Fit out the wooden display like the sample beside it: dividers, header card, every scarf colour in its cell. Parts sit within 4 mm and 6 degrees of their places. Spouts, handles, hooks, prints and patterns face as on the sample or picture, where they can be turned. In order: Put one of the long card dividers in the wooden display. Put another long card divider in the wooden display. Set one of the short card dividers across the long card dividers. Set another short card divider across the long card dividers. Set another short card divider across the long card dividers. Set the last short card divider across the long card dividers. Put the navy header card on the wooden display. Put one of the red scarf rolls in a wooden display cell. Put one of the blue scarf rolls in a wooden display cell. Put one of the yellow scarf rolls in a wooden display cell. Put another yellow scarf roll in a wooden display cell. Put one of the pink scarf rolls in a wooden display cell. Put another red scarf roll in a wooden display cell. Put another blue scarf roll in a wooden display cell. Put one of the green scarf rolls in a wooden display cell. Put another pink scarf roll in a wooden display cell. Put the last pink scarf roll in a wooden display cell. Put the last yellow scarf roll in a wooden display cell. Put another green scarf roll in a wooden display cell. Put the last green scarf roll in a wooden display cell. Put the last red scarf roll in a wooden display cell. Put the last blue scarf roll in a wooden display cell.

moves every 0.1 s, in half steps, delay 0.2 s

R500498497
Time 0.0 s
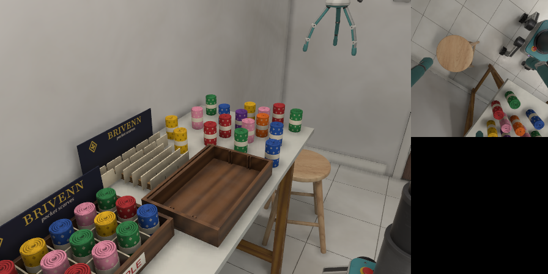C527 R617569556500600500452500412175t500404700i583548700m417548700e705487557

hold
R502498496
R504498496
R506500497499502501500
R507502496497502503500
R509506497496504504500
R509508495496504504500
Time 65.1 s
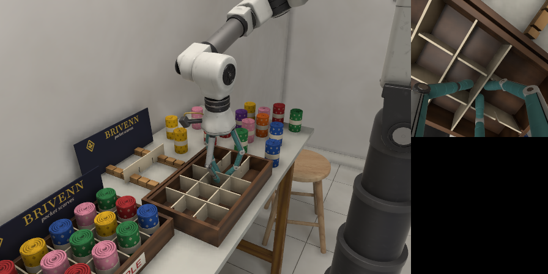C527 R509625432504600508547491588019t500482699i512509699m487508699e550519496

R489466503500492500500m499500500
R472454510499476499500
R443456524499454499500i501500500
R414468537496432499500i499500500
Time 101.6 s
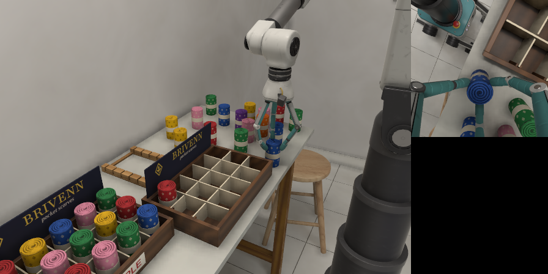C527 R549619461500600500419500558038t500475698i522513699m478513699e593500523

R479414475500498500500e493452502
R459408454
R438422432
R420444415501498499500
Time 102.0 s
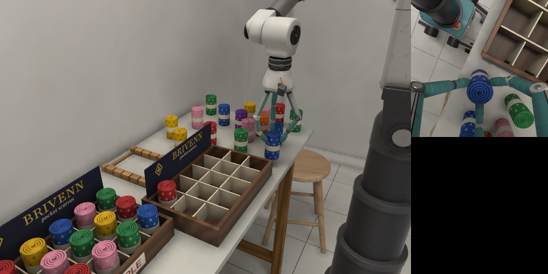C527 R549611460500600500419500558038t500475698i522513699m478513699e594496524

R411468407501498499500
R408484402500496500500
R407494400e380512435
R408498399499496501500e388512432
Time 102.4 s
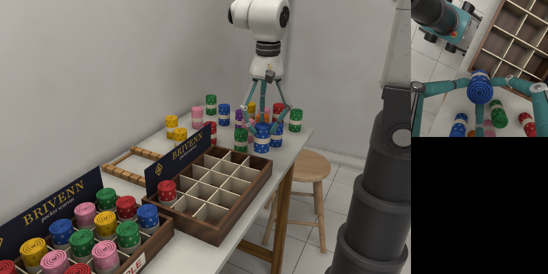C527 R537599448500600500418500557038t500475698i522513699m478513699e576492518

R408498402e394512424
R408498402e402514420
R410498403500498500500
R410500403500496500500
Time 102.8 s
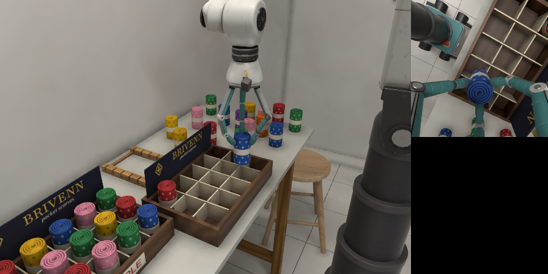C527 R521599432501600500417500555038t500475698i522513699m478513699e555494506

R411504404
R413506406
R417510410499498501500
R423514415
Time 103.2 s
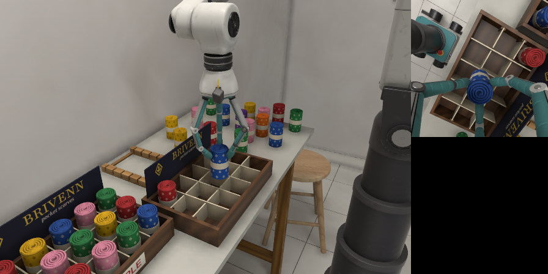C527 R506599416501600500416501554038t500475698i522513699m478513699e540496492

R436518433500498503500
R457520452500498503500
R476518473
hold
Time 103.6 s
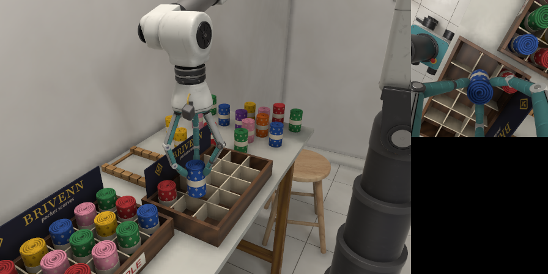C527 R492601402501600500415501553038t500475698i522513699m478513699e530501477

hold
hold
hold
R500512497
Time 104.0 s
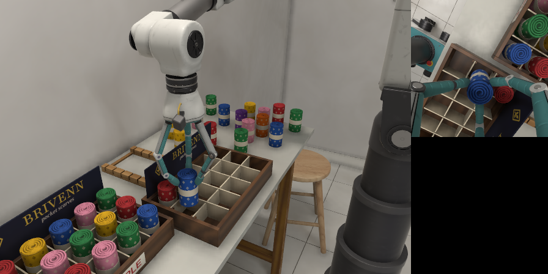C527 R489604399500600500415500553038t500475698i522513699m478513699e528503474

R499528499499498501500
R499552499
R500566497
R500562497
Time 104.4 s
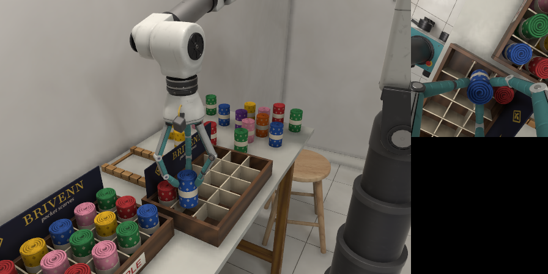C527 R489605399500600500415500552038t500475698i522513699m478513699e528504474

R501548496
R500526497
hold
hold
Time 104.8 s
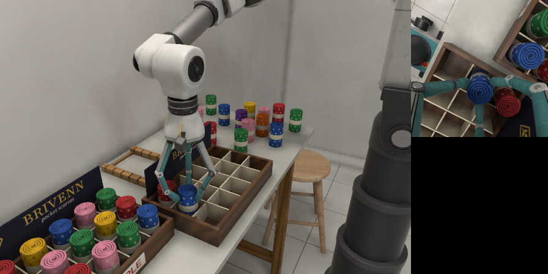C527 R489615399500600499414500552038t500475698i522513699m478513699e529510472

R501500499
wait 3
Rt500508498i487492496m513492496
Rt500503499i496497499m504497499
Rt500499500i500501500m499500500
Rt500499500i501501500m499501500
Rt500499500i501501500m498501500
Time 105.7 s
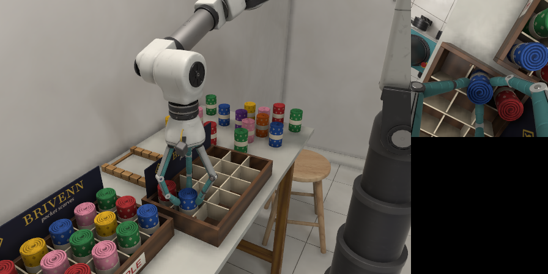C527 R489617399500600499414500552039t500475698i523513699m478513699e529511472

Rt500498500i502501500m498501500
Rt500495500i504502500m496502500
Rm496502500
Rt500497501
Ri501501500
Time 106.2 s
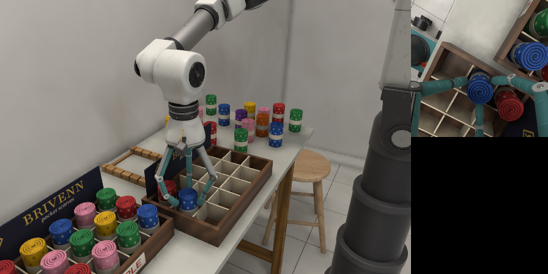C527 R489617399500600499414500552049t500469698i527516699m473515699e529511472

R500496497
R500486497t500499500
R500470497
R499442507
R498418520
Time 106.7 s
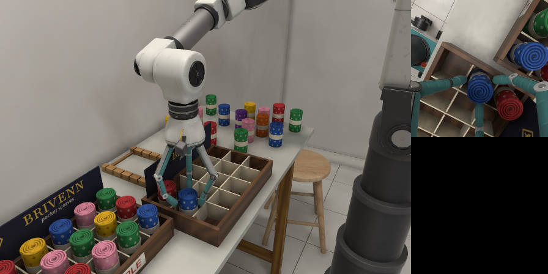C527 R489616399500600499414500552053t500467699i528517699m471516699e529511472

R491410551501502499500
R485418581501504499500
R480440610501506499500
R477460625500508500500
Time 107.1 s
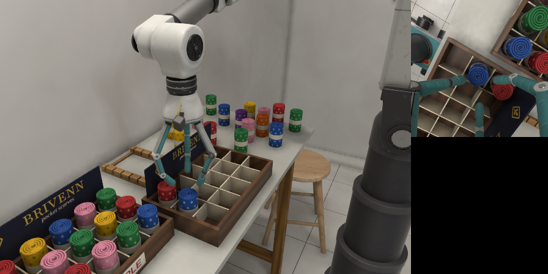C527 R488606403499600499415500552054t500467699i528517699m471516699e530504476

R476478633500508500500
R474490634500508500500
R474496634e552492559
R474498634501506499500e547494552
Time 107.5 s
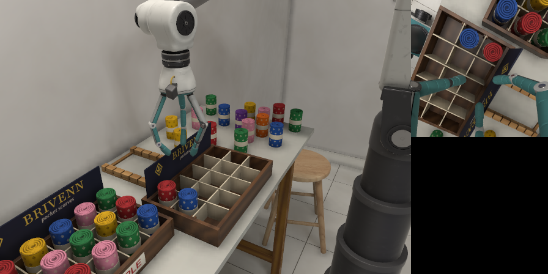C527 R484598425500600499417500556054t500467699i528517699m471516699e538498489

R476498635501506499500e546496548
R476500635501508501500e544498544
R476498635501508501500e541502538
R476498633501508501500
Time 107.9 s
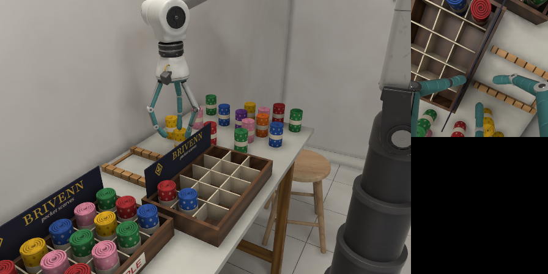C527 R480598448500600499419501559054t500467699i528517699m471516699e546497498

R477502631
R475504630500506500500
R477508628500506500500
R477512625501508501500
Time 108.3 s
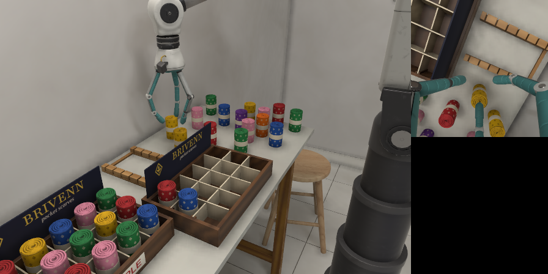C527 R475598471500600499421500562054t500467699i528517699m471516699e553498504

R477518623501508501500
R478526618
R480538607503506500500
R484546591
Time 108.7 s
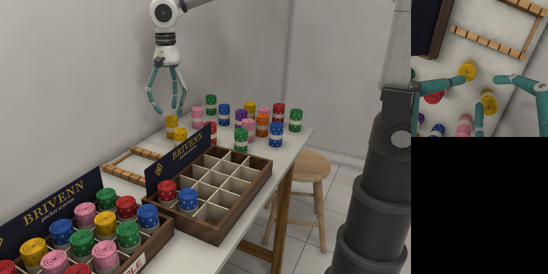C527 R472600490500600499424501565054t500467699i528517699m471516699e556501506

R490546561501504501500
R494538536501502501500
R499524513
hold
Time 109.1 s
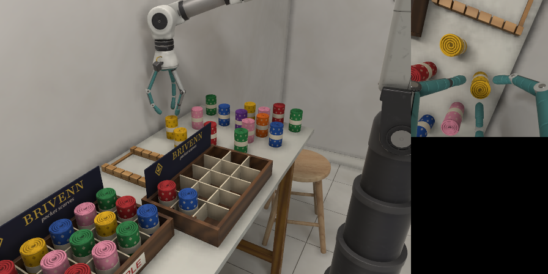C527 R469608507500600499426501567054t500467699i528517699m471516699e554506504

R500502497
hold
hold
R506500503
R509506505
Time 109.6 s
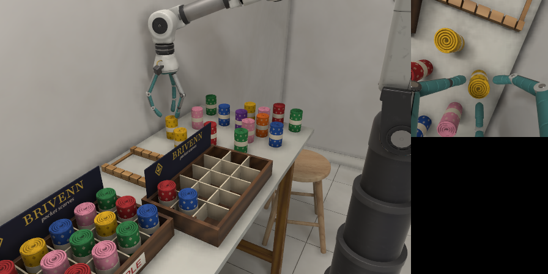C527 R468610508500600500426500567054t500467699i528517699m471516699e553509503

R509522508500502500500
R507536504
R504540501
R501534499
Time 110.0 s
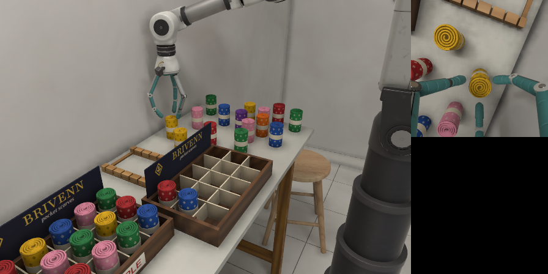C527 R469612509500600500426500567054t500467699i528517699m471516699e554509503

hold
hold
hold
R503498497
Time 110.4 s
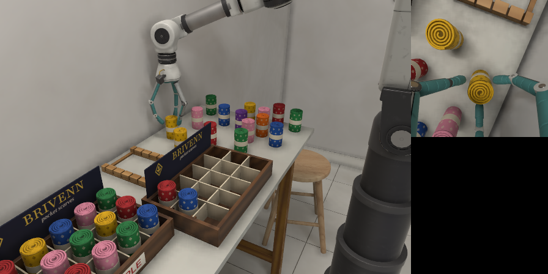C527 R469618510500600500426500568054t500467699i528517699m471516699e553513502

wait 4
R501496496
hold
hold
R503496497t500505500i496497500m504498500
hold
Rt500505500m504498500
Rt500505500i496498500m504498500
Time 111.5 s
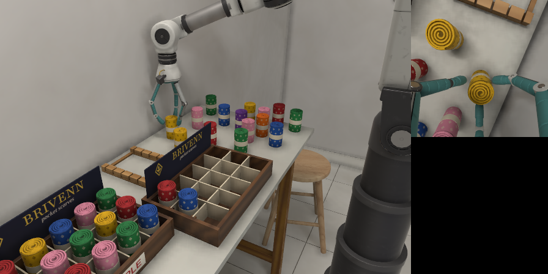C527 R470618510500600500426500568051t500468699i528516699m472516699e553513502

Rt500505500i496498500m504498500
Rt500505500i500501500m500501500
Rt500502499i497499499m503498499
Rt500506498i490494497m510494497
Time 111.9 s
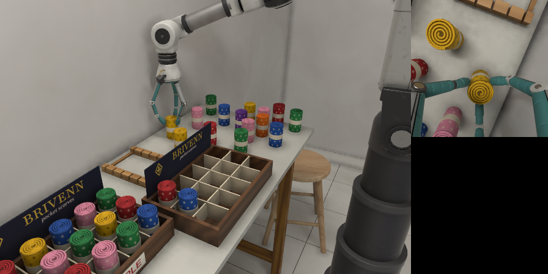C527 R470618510500600500426500568041t500475700i524514700m476514700e553513502

Rt500510497i483489495m517489495
Rt500513496i482489494m519490494
R501490496
R501478496i482491495
R503452494
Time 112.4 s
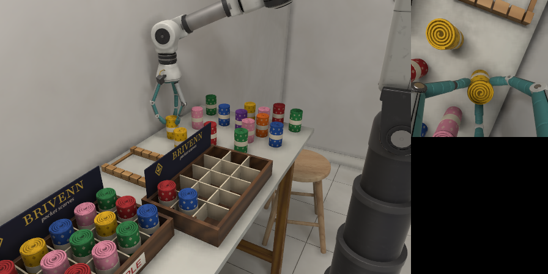C527 R470618510500600500426500568038t500476699i523513699m477513699e553513502

R504422490
R507396474
R514382453
R520384428e518428525
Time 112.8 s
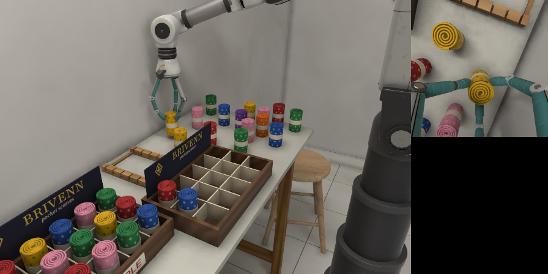C527 R470613509500600500426500568038t500477698i523513699m477513699e555510504

R526396407
R531414390500502497500
R533430378
R536444370499504499500
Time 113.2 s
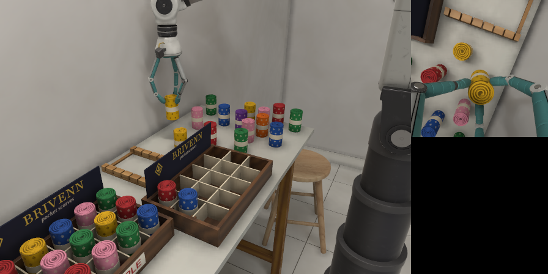C527 R472594500499600500426499568038t500477698i523513699m477513699e559498509

R536456364
R537468363
R538478361
R540484360500502500500
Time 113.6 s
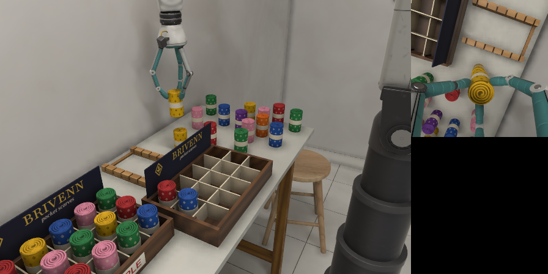C527 R477585482500600500427500569038t500477698i523513699m477513699e560491509

R540488360t500511497i481490494m519491494
R538494358e458490466
R538498361499502499500
R538502361
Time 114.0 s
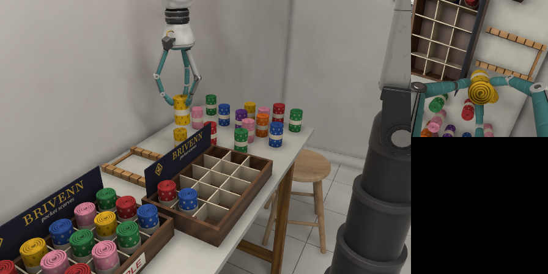C527 R484581457499600500428499570038t500477698i523513699m477513699e555488506

R537506363499504499500
R538510364
R537514365
R537520368
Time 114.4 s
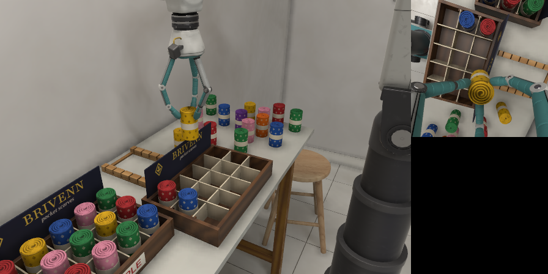C527 R490581437500600500429500570038t500477698i523513699m477514699e547487499

R536526373500502500500
R533536378
R534548384
R530562397i481491494m519491494e455536425
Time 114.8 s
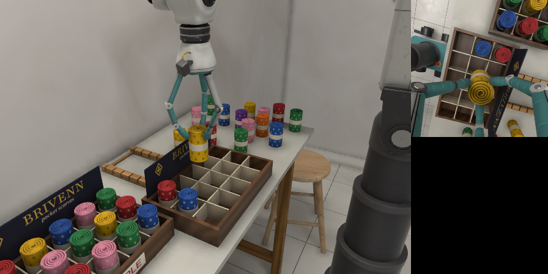C527 R496585413500600500430500571038t500477698i523513699m477514699e537489488

R524574416499502501500
R516574441
R510564466
R505542483
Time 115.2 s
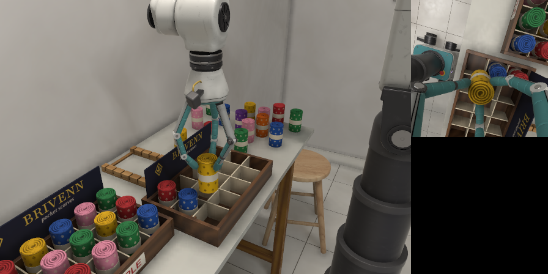C527 R501594395500600500431500572038t500477698i523513699m477514699e528495475

R503522494
R500508497500500500500
hold
hold
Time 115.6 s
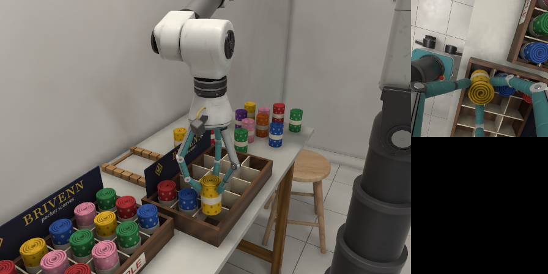C527 R502603391500600500431500572038t500477698i523513699m477514699e527500471

hold
R503512497501500501500
R503526497503498503500t500510498i480492494m519492494
R504552496
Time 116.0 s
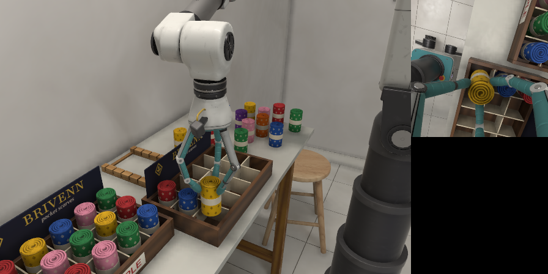C527 R502604391500600500431500572038t500477698i523513699m477514699e527501471

R501566496
R501564496
R501550499
R501528499501500501500
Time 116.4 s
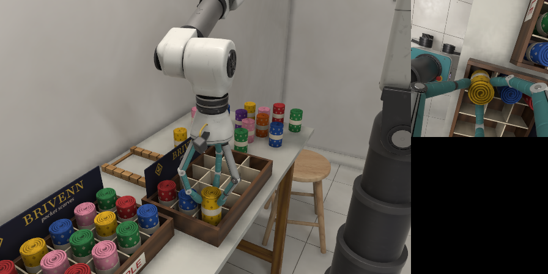C527 R502610391499600501430499572038t500477699i523514699m477514699e526504469

R501512499
hold
hold
Rt500505499i490495498m510496498
